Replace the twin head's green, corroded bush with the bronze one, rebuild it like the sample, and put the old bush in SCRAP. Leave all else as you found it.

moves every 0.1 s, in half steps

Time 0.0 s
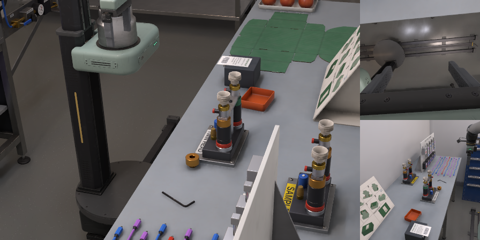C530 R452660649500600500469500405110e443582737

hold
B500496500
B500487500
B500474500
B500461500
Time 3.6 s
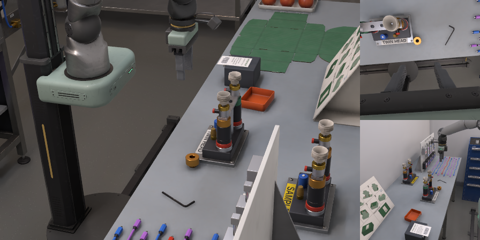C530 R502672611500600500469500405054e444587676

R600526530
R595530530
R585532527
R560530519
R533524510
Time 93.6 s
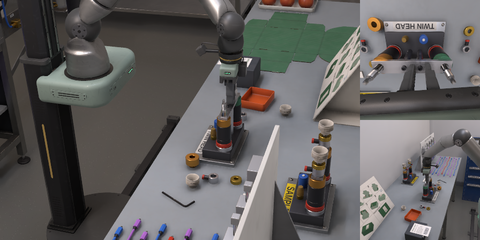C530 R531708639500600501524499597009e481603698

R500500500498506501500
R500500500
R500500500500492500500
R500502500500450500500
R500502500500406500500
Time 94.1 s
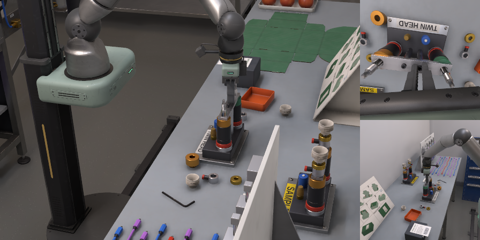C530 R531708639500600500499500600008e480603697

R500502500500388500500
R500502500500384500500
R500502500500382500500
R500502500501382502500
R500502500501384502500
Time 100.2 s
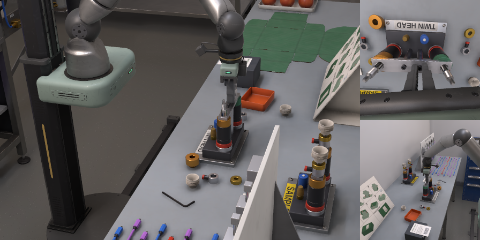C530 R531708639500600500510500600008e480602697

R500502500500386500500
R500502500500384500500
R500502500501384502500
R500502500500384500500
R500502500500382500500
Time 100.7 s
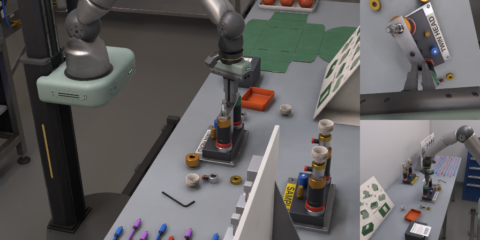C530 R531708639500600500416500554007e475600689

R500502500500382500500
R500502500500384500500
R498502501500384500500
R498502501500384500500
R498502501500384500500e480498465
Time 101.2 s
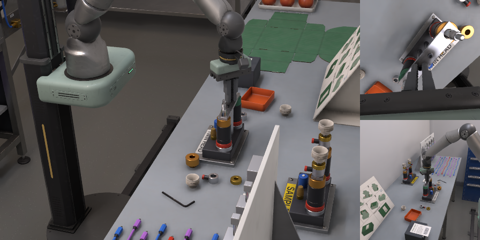C530 R531708639501600500414500448007e469598681

R498502501501382502500
R498502501501382502500
R498502501500384500500
R498502501500384500500
R498502501500384500500
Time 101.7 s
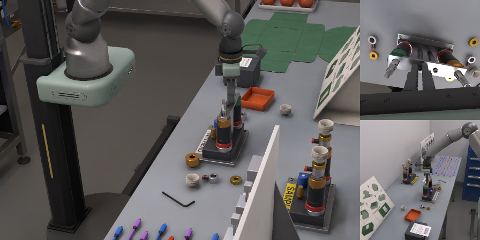C530 R531708639500600500509500400007e464598673

R498502501500382500500
R498502501500384500500
R500502500500384500500
R500502500500384500500
R500502500500384500500
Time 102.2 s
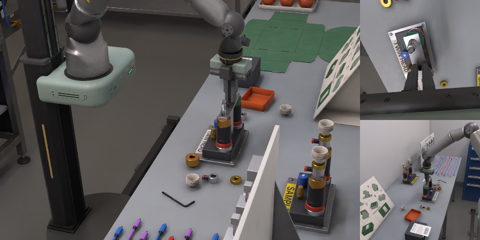C530 R531708639500600500593500464007e460600664

R500502500500382500500
R500502500500388500500
R500502500500418500500
R500502500500450500510
R500502500500476500500
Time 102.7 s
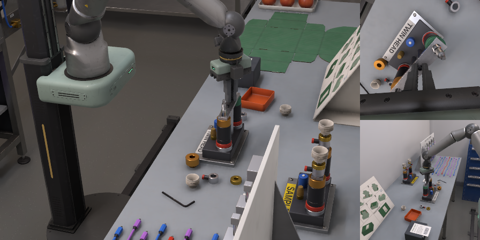C530 R531708639500600500588500547009e456602658

hold
hold
hold
hold
R500500500500550500500
R500500500500600500500
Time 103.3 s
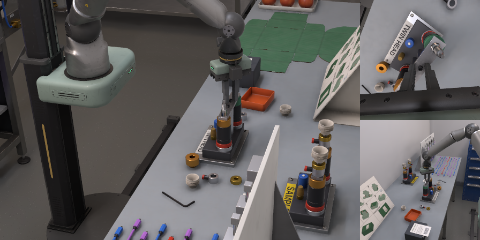C530 R531708639500600500597500526017e457602659

R501500502500616500500
R500500500500616500500
R500500500500616500500
R500498500500618500500
R500500500500618500500
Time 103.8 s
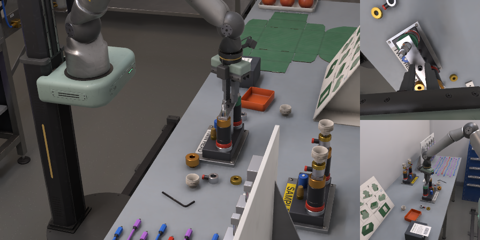C530 R531708639500600500566500425017e462599668

R500500500500616500500
R500500500501616502500
R500500500501616502500
R500500500500616500500
R500500500500616500500
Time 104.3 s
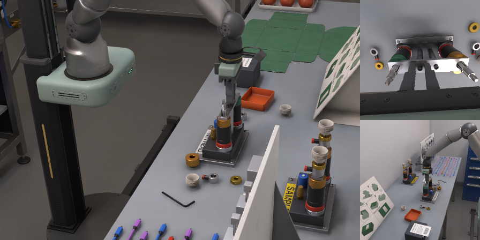C530 R531708639500600500462500408017e466598676

R500500500500616500500
R500500500500618500500
R498500501500618500500
R500500500500616500500e515502522
R500500500500616500500
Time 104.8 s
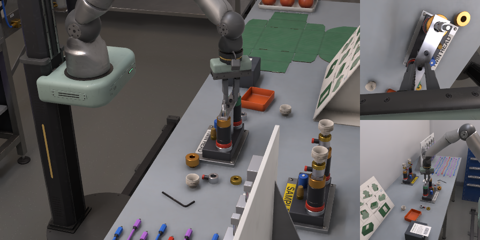C530 R531708639500600500400500493017e471598683

R500500500500616500500
R500500500500616500500
R500500500500616500500
R500500500500618500500
R500502500500612500500
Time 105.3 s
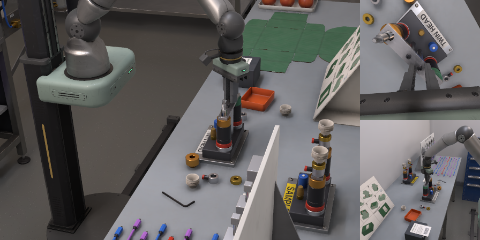C530 R531708639500600500450500587017e476600691

R500500500500582500500
R500500500500550500482
R500500500500524500500
hold
hold
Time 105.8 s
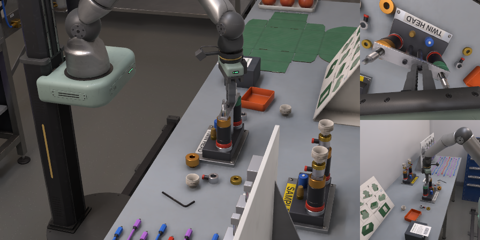C530 R531708639500600500481500598008e478601694

R500500500500490500500
R500500500500450500500
R500500500500406500500
R500500500500386500500
R500502500500384500500
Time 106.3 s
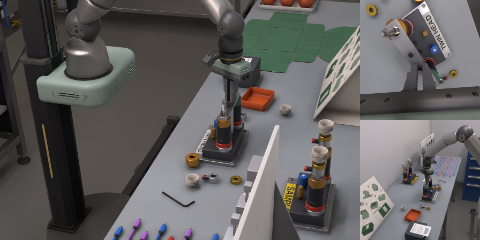C530 R531708639500600500422500563008e475600690

R500502500500384500500
R500500500500384500500
R498500501500384500500
R498500501500382500500
R498502501500382500500
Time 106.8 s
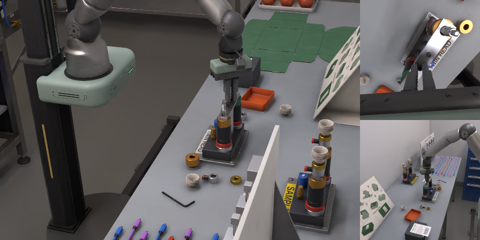C530 R531708639500600500409500458008e470598682

R498502501500384500500
R498502501501384502500
R498502501501384502500
R498502501500384500500
R498500501500382500500
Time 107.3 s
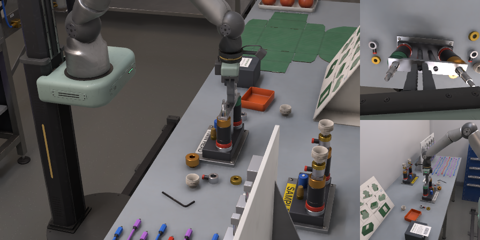C530 R531708639501600500498500400008e465598674

R498502501500384500500
R498502501500384500500
R498502501498382501500
R498502501498384501500
R500502500500384500500
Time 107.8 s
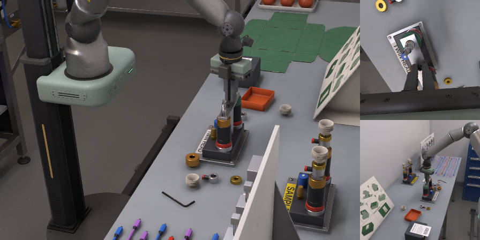C530 R531708639500600499588500453008e461599667

R500502500501382502500
R500502500501382502500
R500502500500390500500
R500502500502418499500
R500502500500450500510
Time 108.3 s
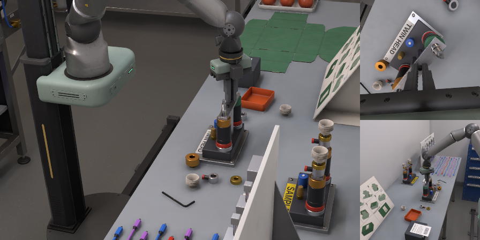C530 R531707639500600500590500544008e457602659

R500502500500476500500
hold
hold
hold
hold
R500500500500550500500
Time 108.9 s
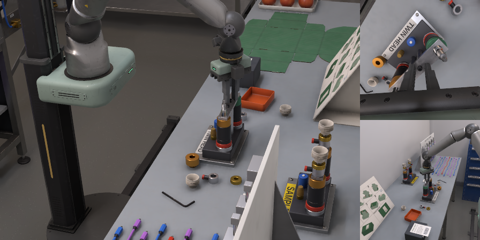C530 R531708639500600500587500550018e456602658

R500500500500600500500
R501500502500616500500
R500500500500616500500
R500500500500616500500
R500498500500618500500
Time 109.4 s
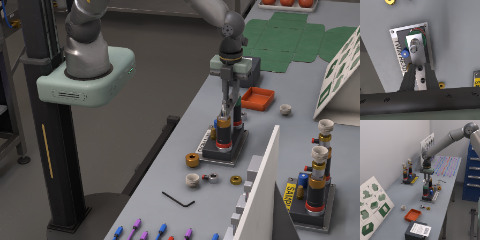C530 R531708639500600500587500451018e461599666

R500500500500616500500
R500500500500616500500
R500500500500616500500e513498523
R500500500500616500500
R500500500500616500500
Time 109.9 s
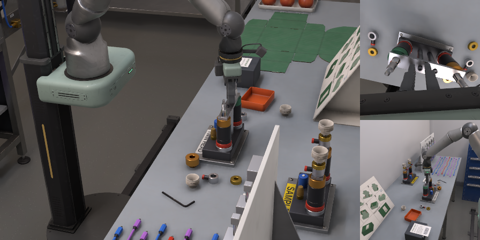C530 R531708639500600500494500400018e465598674

R501500502500618500500
R500500500500618500500
R500500500500616500500
R500500500500616500500
R500500500500616500500
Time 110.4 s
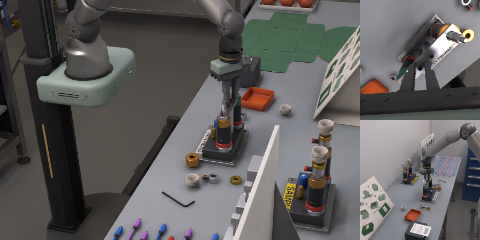C530 R531708639500600500408500461018e470598682

R500500500500616500500
R500500500502616499500
R500500500502616499500
R500500500500618500500
R500500500500618500500
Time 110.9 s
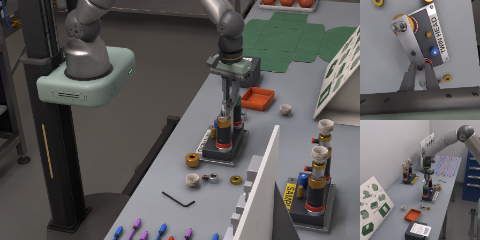C530 R531708639500600500425500566018e475600690

R500502500500610500500
R500500500500582500500
R500500500500550500482
R499500498500524500500
hold
